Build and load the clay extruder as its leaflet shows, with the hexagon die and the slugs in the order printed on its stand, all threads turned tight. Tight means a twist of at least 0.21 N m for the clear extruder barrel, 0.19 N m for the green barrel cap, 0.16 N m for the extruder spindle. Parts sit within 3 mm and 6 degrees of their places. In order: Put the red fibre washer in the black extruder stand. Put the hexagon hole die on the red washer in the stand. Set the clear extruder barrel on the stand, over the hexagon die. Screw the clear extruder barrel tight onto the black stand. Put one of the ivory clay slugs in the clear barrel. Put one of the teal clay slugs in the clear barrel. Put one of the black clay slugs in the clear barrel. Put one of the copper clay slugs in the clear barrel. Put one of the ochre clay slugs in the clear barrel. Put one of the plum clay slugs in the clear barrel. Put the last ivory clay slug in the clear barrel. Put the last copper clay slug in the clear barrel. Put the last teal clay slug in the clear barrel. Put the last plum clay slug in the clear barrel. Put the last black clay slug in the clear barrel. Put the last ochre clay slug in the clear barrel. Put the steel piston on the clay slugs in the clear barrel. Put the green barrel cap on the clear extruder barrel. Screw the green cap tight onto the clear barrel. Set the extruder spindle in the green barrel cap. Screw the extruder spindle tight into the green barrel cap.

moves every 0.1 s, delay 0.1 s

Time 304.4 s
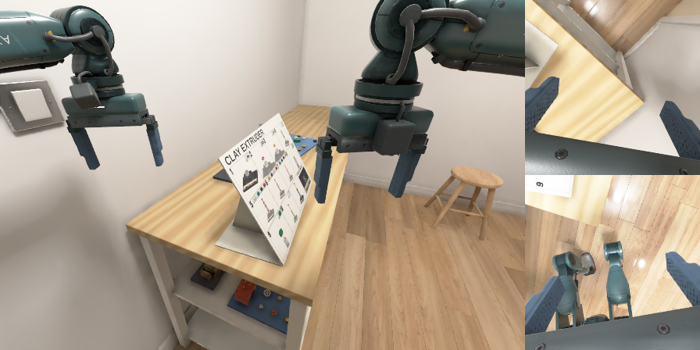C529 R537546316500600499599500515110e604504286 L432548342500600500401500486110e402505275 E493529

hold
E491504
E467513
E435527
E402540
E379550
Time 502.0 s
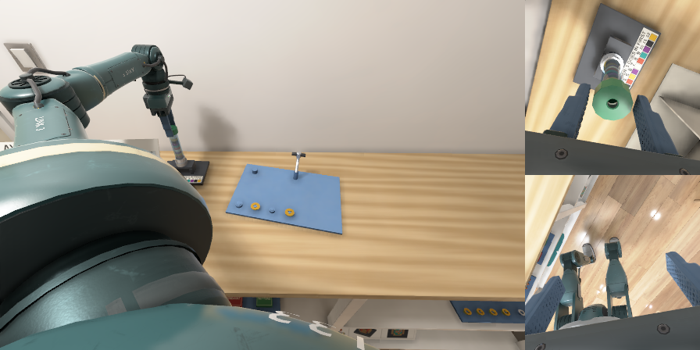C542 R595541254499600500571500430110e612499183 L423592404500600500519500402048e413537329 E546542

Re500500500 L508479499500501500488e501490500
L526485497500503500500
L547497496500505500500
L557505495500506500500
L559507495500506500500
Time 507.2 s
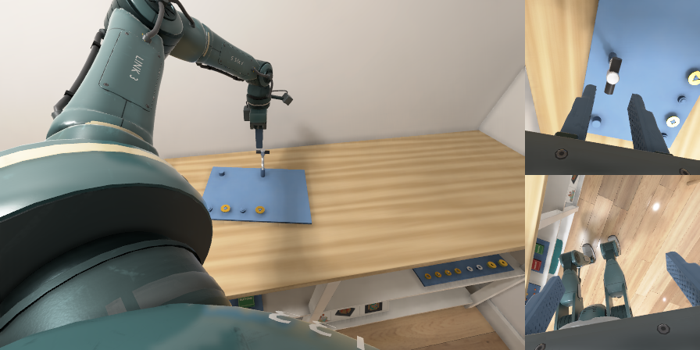C542 R595541254499600500571500430110e612499183 L496601399500600501498501400036e457512344 E546542

L507519502
L505517501500500500500
L502514500
L500512500500500500464
L500507500
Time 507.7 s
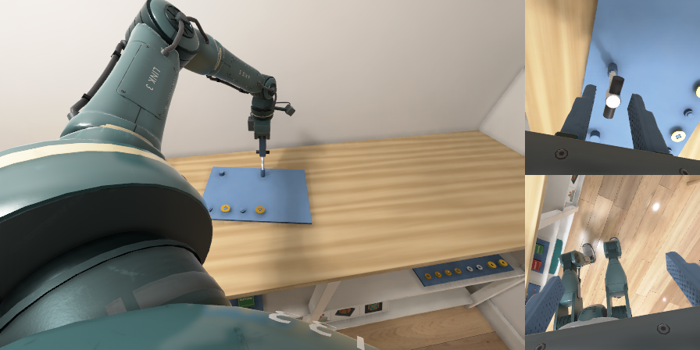C542 R595541254499600500571500430110e612499183 L498609399500600500498500400035e461516346 E546542

hold
L500500500
hold
hold
L500498500
L500486500
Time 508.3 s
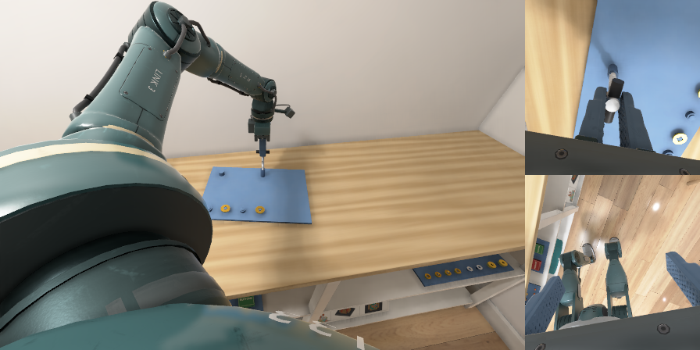C542 R595541254499600500571500430110e612499183 L499610399500600500498500400015e461517346 E546542

L499472500500499500500
L492461499500493500500
L483457498499485500500
L467461497499470500500
L453469496499457501500
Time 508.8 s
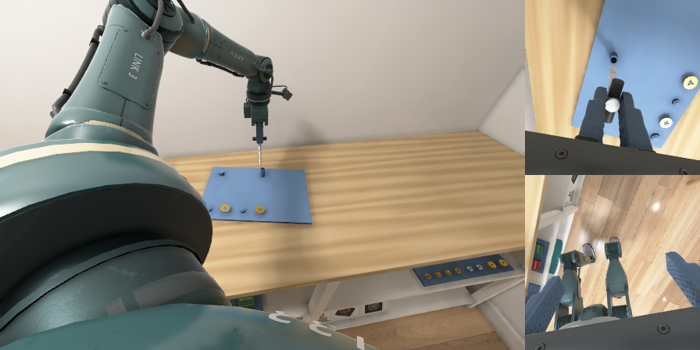C542 R595541254499600500571500430110e612499183 L495594399500600500510500400015e455509342 E546542

L447472495499452501500
L446472495500450501500
L447473496500450501500
L446473496499451501500
L445475496499451501500e483483479
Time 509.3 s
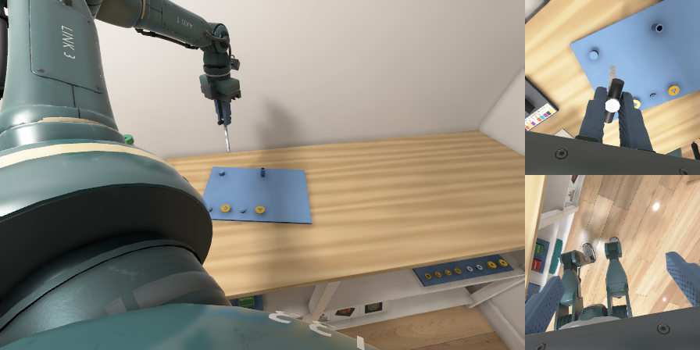C542 R595541254499600500571500430110e612499183 L467578396500600500584500446015e437498331 E546542

L444476496499450501500e488483480
L444478496500450501500e490486482
L443480496500450501500e492489485
L441483496499451501500e494493489
L441485496499451501500
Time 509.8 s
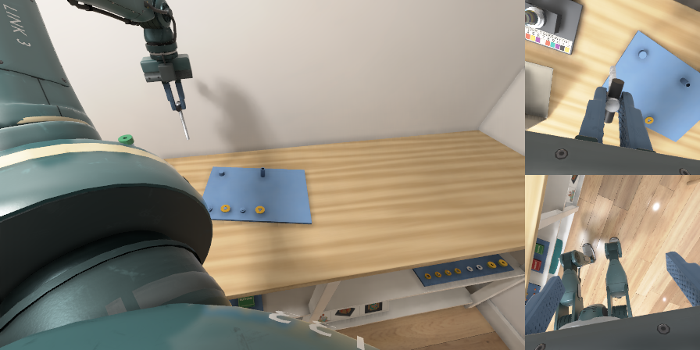C542 R595541254499600500571500430110e612499183 L432564393501600500589499547015e428490320 E546542

L441487496500451501500
L441487496500451501500
L443488496500453501500
L448491496499457501500
L465500497499471500500
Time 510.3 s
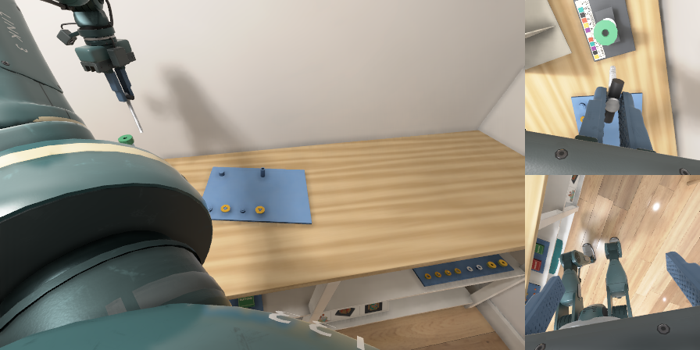C542 R595541254499600500571500430110e612499183 L400557389500600500516500599015e424493320 E546542

L482508499500485500500
L494507500500494501500
L499502500
hold
hold
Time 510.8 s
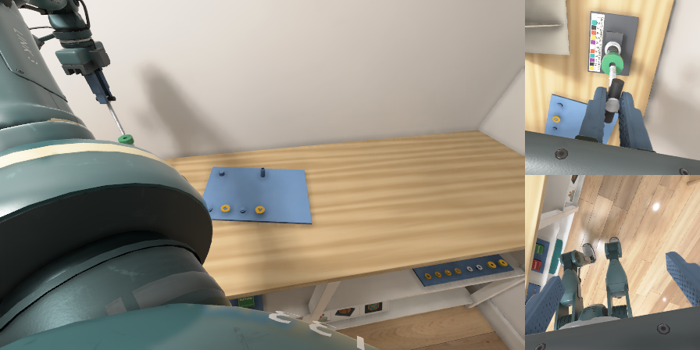C542 R595541254499600500571500430110e612499183 L393559389500600500494500600015e423496321 E546542

hold
Le492503496
Le484508493
Le482511492
Le482513493
